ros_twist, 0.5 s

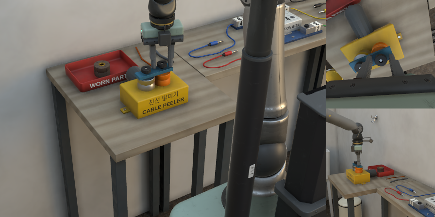R 461 22 125, 0 0 -100, -32 -95 0, 38. Camera -680 709 911, 70 -42 -58, -51 -86 1

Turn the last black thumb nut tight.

twist: {linear: {x: 0.000, y: -0.001, z: 0.000}, angular: {x: 0.01, y: 0.00, z: 0.01}}
gripper: {position: 0.000}
